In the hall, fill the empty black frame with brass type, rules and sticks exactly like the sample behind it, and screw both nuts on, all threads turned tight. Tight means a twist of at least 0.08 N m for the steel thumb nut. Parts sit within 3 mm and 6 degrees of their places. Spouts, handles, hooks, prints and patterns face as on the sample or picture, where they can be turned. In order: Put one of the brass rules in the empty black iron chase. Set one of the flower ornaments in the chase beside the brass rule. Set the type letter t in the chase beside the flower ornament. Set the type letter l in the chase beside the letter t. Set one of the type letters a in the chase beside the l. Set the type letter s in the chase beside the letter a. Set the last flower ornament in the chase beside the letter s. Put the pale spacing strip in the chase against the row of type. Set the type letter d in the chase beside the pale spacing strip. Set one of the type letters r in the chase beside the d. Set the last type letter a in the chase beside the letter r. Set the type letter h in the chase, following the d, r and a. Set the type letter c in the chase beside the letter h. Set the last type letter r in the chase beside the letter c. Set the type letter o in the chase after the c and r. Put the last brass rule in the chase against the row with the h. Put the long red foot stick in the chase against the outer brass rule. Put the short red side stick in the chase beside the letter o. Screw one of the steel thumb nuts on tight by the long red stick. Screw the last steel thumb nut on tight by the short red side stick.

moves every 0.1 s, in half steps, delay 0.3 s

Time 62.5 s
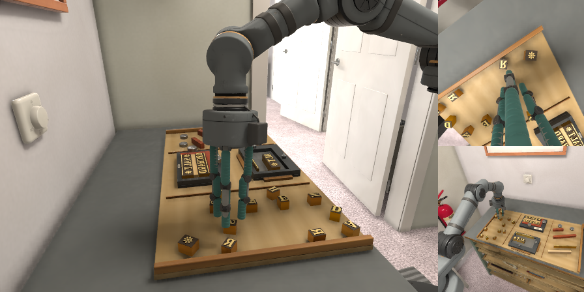C522 R501579365496598479405490469040e557486392

R501516498
R500512500
R501510498
R500504500
hold
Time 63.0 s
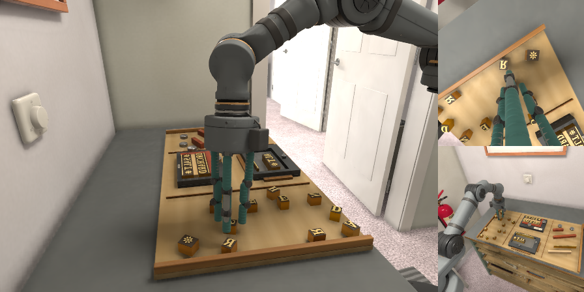C522 R501582365495598479405489470040e557486392

R500500500500500500487
R500500500
hold
hold
hold
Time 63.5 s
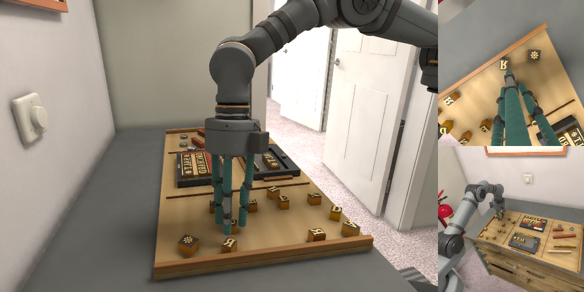C522 R501583365495598479405489470032e557487392

hold
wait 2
R501496505501506498500
R504490514502514497500
R509480533501530494500
R514468555503550490500
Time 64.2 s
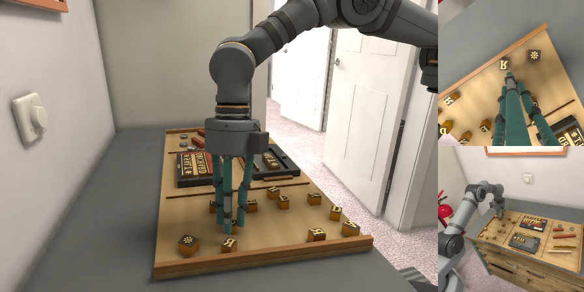C522 R501583365495598479405489471031e557486392

R521460575507568488500e519450518
R527458585508578486500
R529468589510584487500
R529478593510586487500
R530490596510586490500
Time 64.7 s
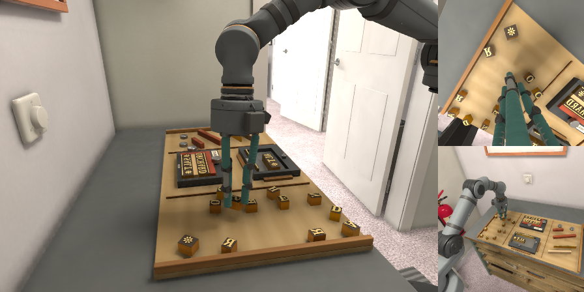C522 R505574381495599486402498521031e561475398

R531498594509584492500
R532500593510584494500
R533500594511586497500
R535500595512586500500
R538502594511586502500
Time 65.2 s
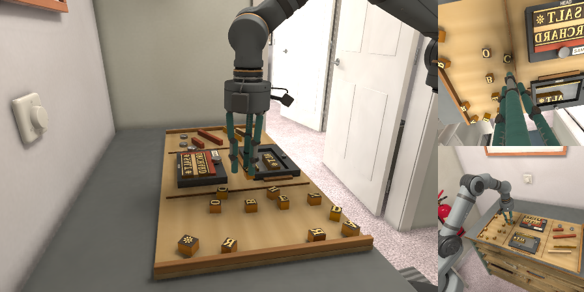C522 R513572406496600497447500585031e566468406

R537504591510586503500
R537506591511586504500
R540506590512586507500
R540506586511582509500
R536504577510574510500
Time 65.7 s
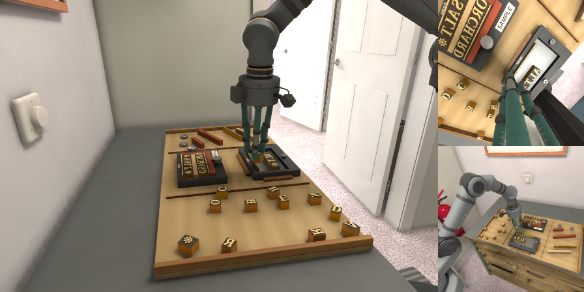C522 R522573432497600509525492596031e571465414

R528504563509562508500
R519502539506540506500
R510502519503520502500
R503500506
hold
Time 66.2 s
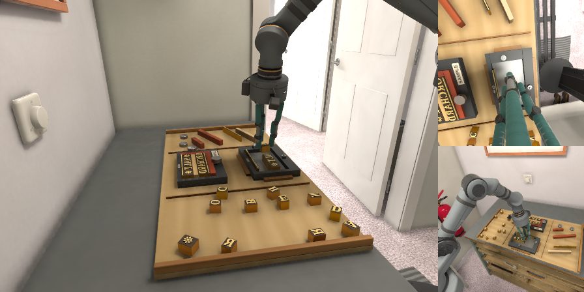C522 R531574451498598518577490563031e574464420

hold
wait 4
R498500499
R497502501501500503500
R497508501
R500514500
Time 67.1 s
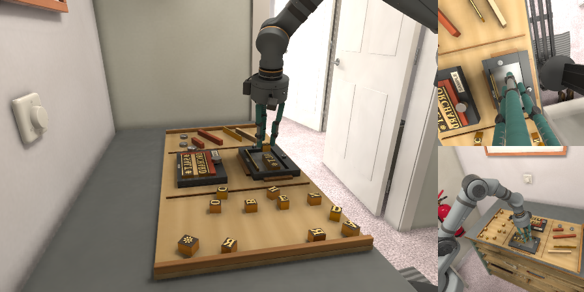C522 R531574451499598519578489561031e574465420

R501522498
R501526498
R501522498
R498514499
R499508497
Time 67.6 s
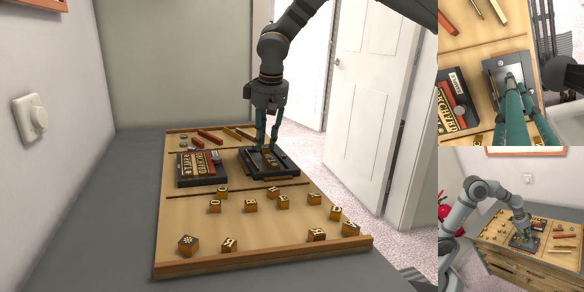C522 R531579451498598519579490561031e573467420

R500504496
hold
hold
hold
R501502498500500500510
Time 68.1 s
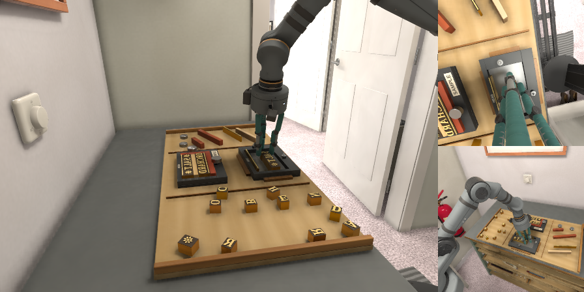C522 R531581451497598520579490561031e572468420

R501502498500500500506
hold
hold
R500490500
R498478499500498500500
R491470483500494500500
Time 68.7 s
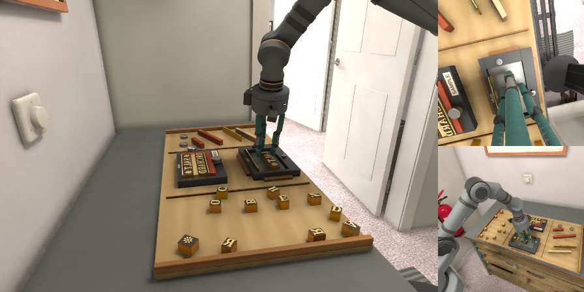C522 R531581450497598520579490561037e572468420

R479470460500488500500e507488467
R461478431499480502504e499496453
R447492404498474503500
R437498389499470506500
R436502384500466504500
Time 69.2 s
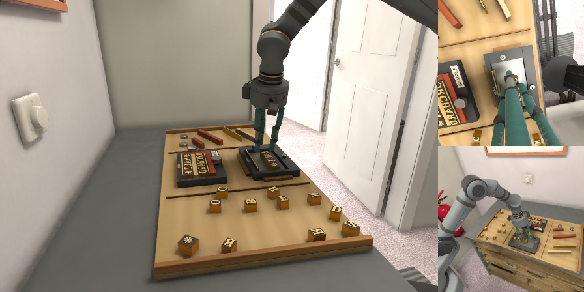C522 R528575445496598519574490566037e573465414

R436500384501466505500
R436500384500466507500
R436500384500466507500
R434500383500468507500
R434504383502468508500
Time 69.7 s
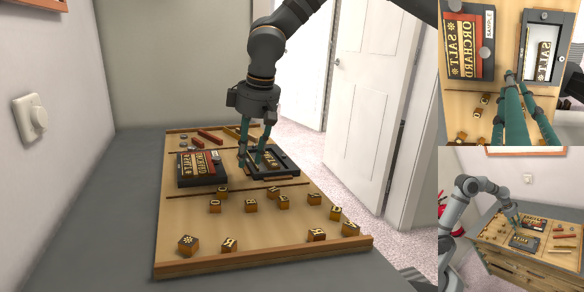C522 R511575414486598516552493585041e569469396

R434506383504466509500
R434508383504466509500
R435508386504466509500
R437510394504470509500
R442508404504474509500
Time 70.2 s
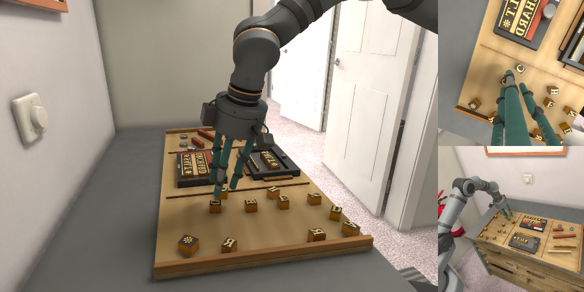C522 R494575382476596513524493597041e563480380

R456506428503480506500
R473504459501488505500
R485502482500494504500
hold
hold
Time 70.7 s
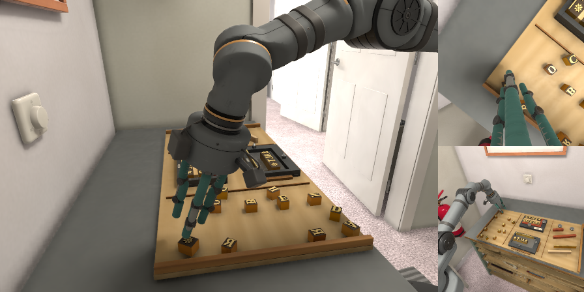C522 R481578357468594510501489599041e559499369

hold
hold
R500504500498498499500
R503510499
R503516499
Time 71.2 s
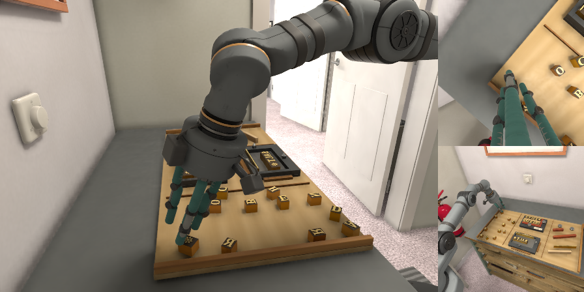C522 R480578356466594510499490599041e559500369

R501516498500498500500
R500516500
R499514502
R500510500
R500504500
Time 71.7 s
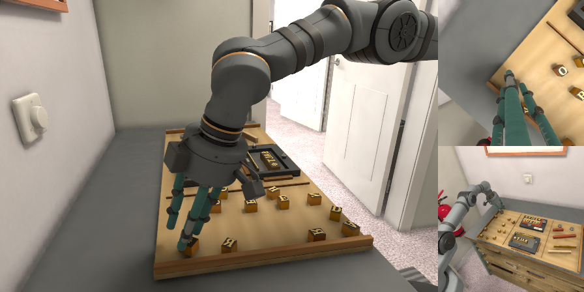C522 R480581355466594508497490599041e559501370

hold
R500500500
R500500500500500500487
hold
hold
hold
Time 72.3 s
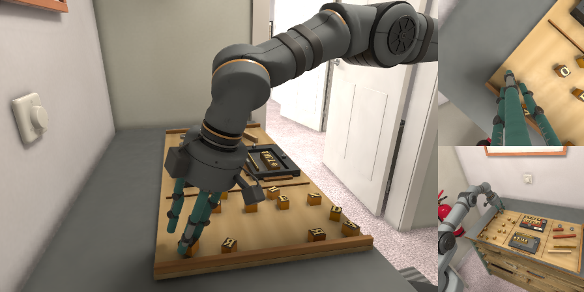C522 R480583355466594508497490599041e559501370

hold
hold
hold
hold
R502496508500502500500
R510490519500506500500
